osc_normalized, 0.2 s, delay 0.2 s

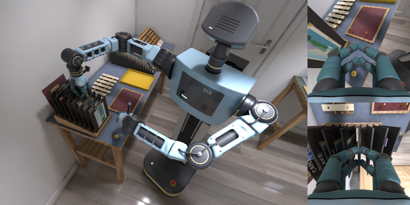R 399 -505 1037, 2 -2 -100, -39 92 -2, 0, tips 19 -6 130, 19 7 131, -19 7 130, -19 -6 131. L 293 -293 939, -36 -66 -66, -75 63 -23, 0, tips 19 5 131, 19 -8 130, -19 -6 130, -19 7 130. Base. Camera 638 140 1667, -56 -39 -73, -66 74 11

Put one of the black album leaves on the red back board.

[-0.420, -0.179, 0.032, 0.129, -0.288, -0.012, 1.00, 0.000, -0.001, 0.010, 0.000, 0.000, 0.000, 0.000, 0.000, 0.000, 0.000, 0.000, 0.000, -0.004, -0.002, 0.000, 0.000, 0.000, 0.000, 1.00, 0.000, 0.000, 0.000, 0.000, 0.000, 0.000, 0.000, 0.000, 0.000, 0.000, 0.000, 0.000, 0.000, 0.000, 0.000]
